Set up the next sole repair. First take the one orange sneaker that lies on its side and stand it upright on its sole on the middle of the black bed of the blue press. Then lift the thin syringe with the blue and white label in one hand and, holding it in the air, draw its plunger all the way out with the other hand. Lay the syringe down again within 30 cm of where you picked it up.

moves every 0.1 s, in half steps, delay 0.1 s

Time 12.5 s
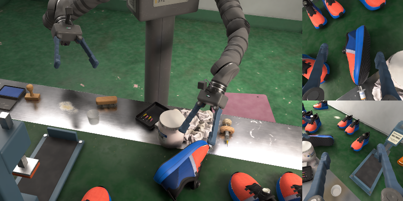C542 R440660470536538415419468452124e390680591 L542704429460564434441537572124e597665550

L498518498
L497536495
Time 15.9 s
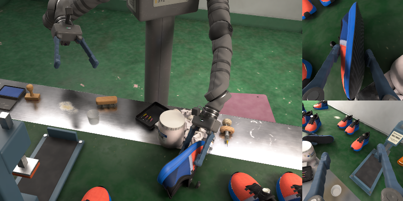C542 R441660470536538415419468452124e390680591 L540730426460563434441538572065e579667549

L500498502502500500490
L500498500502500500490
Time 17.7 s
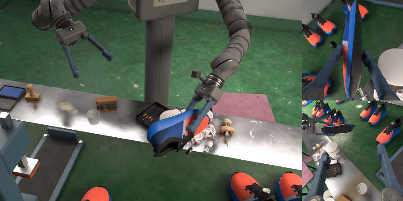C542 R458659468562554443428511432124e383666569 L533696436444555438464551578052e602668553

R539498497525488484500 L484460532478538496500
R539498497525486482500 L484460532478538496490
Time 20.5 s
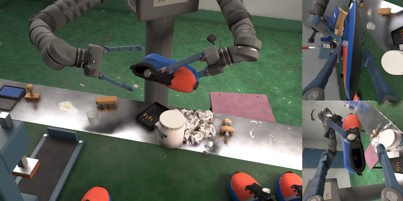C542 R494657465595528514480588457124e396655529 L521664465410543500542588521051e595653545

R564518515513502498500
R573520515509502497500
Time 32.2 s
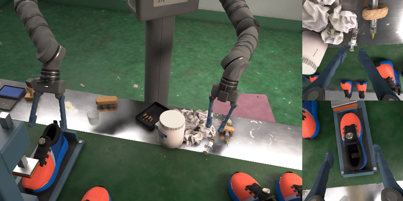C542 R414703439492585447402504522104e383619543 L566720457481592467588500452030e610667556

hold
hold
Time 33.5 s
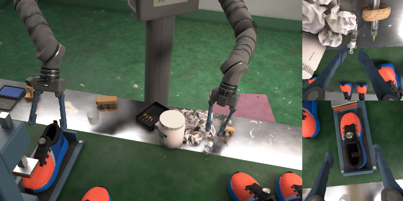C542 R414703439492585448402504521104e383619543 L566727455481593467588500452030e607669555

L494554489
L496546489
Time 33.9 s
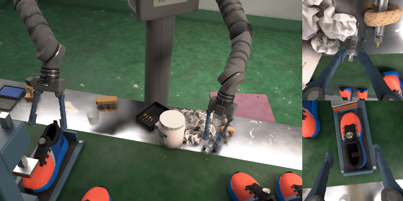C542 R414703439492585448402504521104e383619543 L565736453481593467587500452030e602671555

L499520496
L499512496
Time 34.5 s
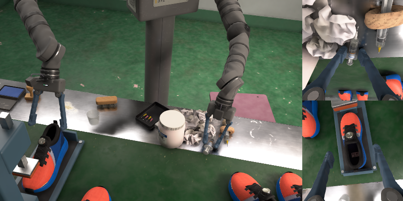C542 R414703439492585448402504521104e383619543 L564739453482593467587500451030e600671554

hold
hold
hold
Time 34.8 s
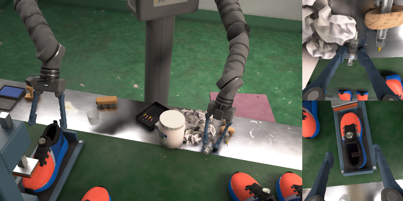C542 R414703439492585448402504521104e383619543 L564739453482593467587500451025e600671554

hold
hold
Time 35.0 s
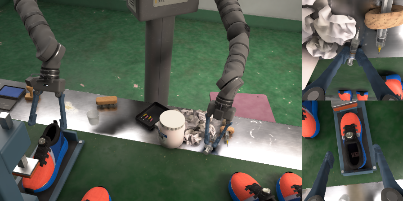C542 R414703439492585448402504521104e383619543 L564739453482593467587500451016e600671554

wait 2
R526494503503502494500 L502482502
R554486505506504487500 L503464505
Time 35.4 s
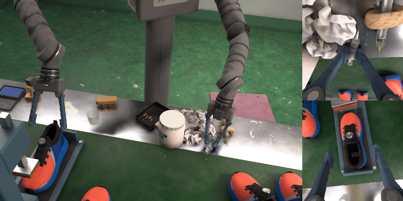C542 R415703439493585448403505522104e383619543 L564738453482593467587500451016e600671554

R586478507510504479500 L505442507
R604474508512506476500 L505432509
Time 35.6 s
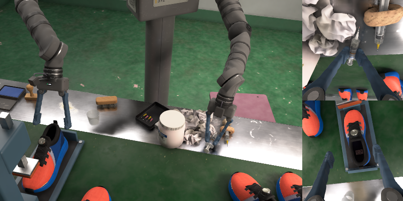C542 R422701440497587450403510523104e383623542 L565733453482593467587500452016e603670554

R618472511513506472500 L504422511
R624470512515506470500 L506420511
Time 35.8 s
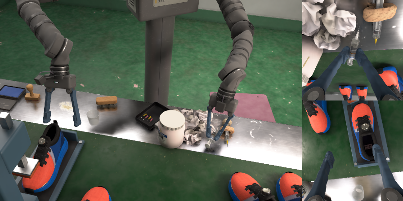C542 R432699441504589454405517526104e384630540 L565727454482593467588500452016e605669555

R626468512516506468500 L504416511
R628468512516506468490 L502418511500502500500
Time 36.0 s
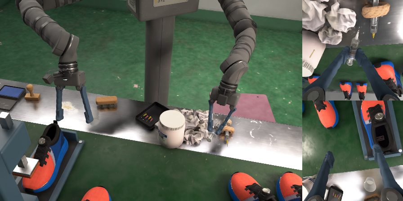C542 R444696442511590458408525529104e387638537 L566719455482593467588500452016e608666554

R628468512515508470500 L492424509498504498500
R628468512515508470476 L481430505495506495500e512468490
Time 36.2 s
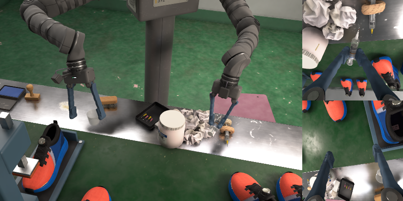C542 R455693443519591462411532532104e391645532 L566712456482592466587499451016e610664554

R628468510514508468500 L463440502492508490500
R626468510514506468465 L451446500490512486500
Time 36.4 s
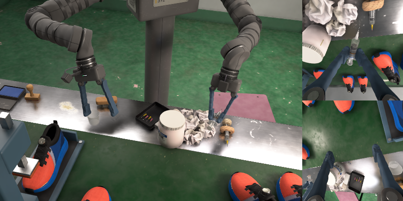C542 R467690444527590466415539536081e396650528 L563706456484592464586496449016e610661553

R626468512514506468500 L438452497489514484500
R626468510515506470487 L432456494487516483500
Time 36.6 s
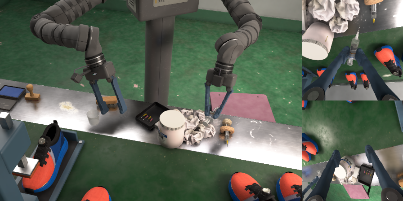C542 R478687445535588469420546540067e401654524 L558701456487592462583490446016e608659551

R628466510515506470500 L428458495485516483500
R626466510516506468486 L428458493483516483500
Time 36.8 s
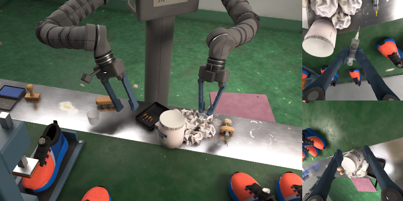C542 R490684446542586473426550544054e407658519 L551698456490590458580482442016e605657549

R624466512514506468500 L428458495485516483500
R616468510513506470500 L432460494485516483500
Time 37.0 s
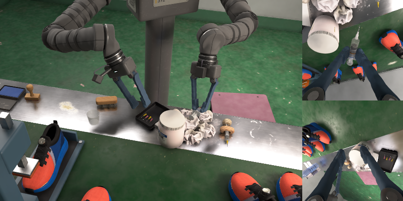C542 R501681447550583476432555548040e413661516 L545694455492589454575475439016e601655548

R602472510510506475500 L442466496488514486500
R582478506510506479500 L452474496490512488500
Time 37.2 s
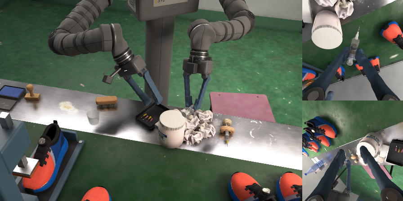C542 R511678448556580478437559551040e419664513 L539691455495587451571469437016e598653546

R552486505 L470482497
hold
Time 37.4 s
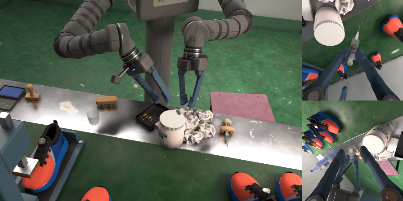C542 R517676449560577479441560554040e423665511 L536688454496586449568465436016e596652545

hold
hold
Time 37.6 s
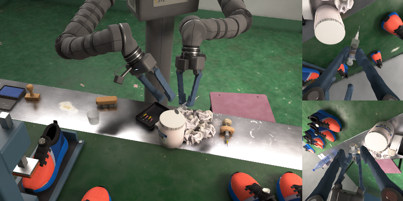C542 R518676449560577479441561554040e423666511 L535688454496586449568465436016e595652545

hold
R507510497
R515520495500500498500
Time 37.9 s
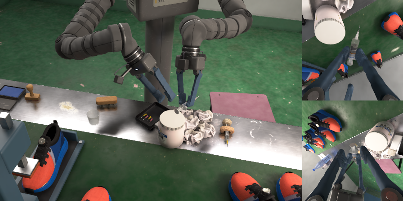C542 R518676448560577479442561554040e424666511 L535688454496586449568465436016e596652545

R524532492500502498500
R528536491
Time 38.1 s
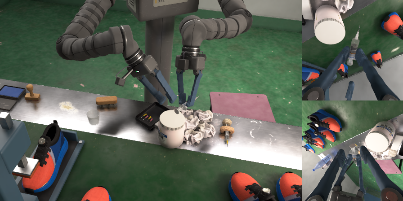C542 R520679448561577479442561554040e425667511 L535688454496586449568465436016e596652545

R530538489e531526499
R532538489
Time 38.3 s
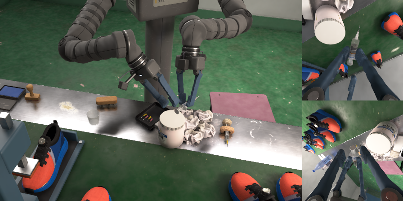C542 R523683447561577479442561554040e427670511 L535688454496586449568465436016e596652545

R528536489
R524530492
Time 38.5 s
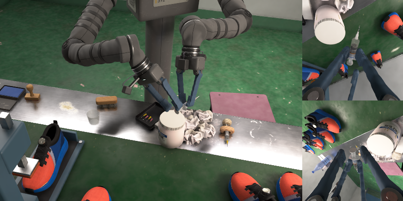C542 R525686446561577479442561555040e430672511 L535688454496586449568465436016e596652545

R517524493
R515518497
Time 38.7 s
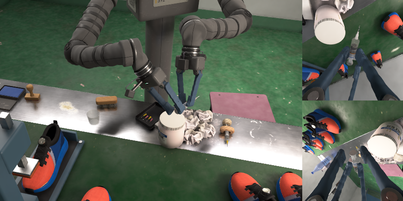C542 R527688445561576479442561555040e432673511 L535688454496586449568465436016e596652545

hold
hold
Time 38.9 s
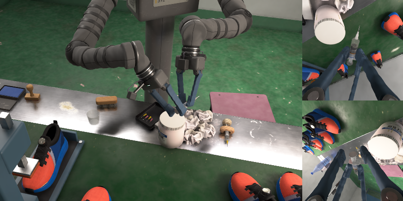C542 R528690445561576479442561554040e433673511 L535688454496586449568465436016e596652545

hold
R500500500500500500460
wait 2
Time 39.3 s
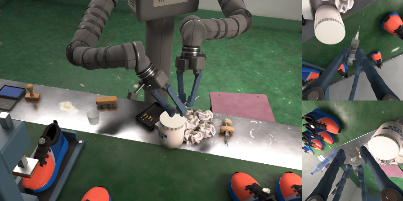C542 R528690445561576478442561554040e433673511 L535688454496586449568465436016e596652545

hold
hold
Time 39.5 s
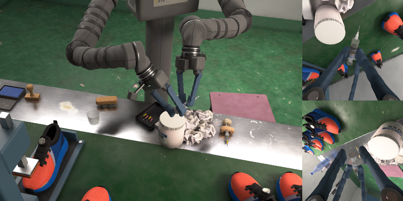C542 R528690445561577478442561555018e433673511 L535688454496586449568465436016e596652545

hold
hold
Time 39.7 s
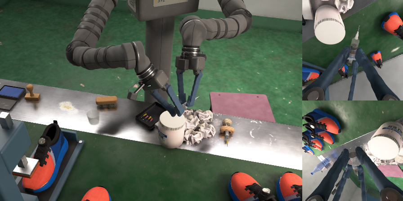C542 R528690445561576478442561554017e433673511 L535688454496586449568465436016e596652545

hold
R495500495
R492500490
R484498485
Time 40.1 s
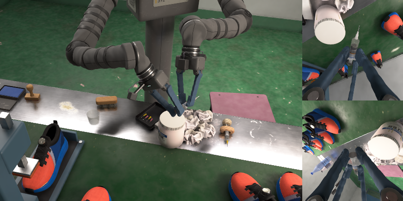C542 R528690445561576479442561554017e432673511 L535688454496586449568465436016e595652545

R481498480
R478498478 L502500502
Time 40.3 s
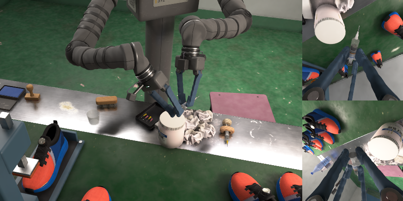C542 R527690444561576479442561554017e432673511 L535688454495586449568465436016e595652545

R474498473 L504500503500500498500
R474498473
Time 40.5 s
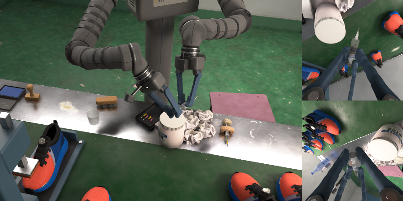C542 R525689442561576480442561554017e432672511 L534688454495586449568465436016e595652545

R475498471
R476498473
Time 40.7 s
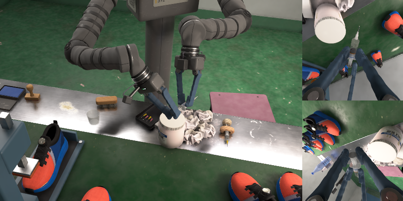C542 R524689441561576480442561554017e431672511 L534688454495586449568465436016e595652545

R478498476
hold
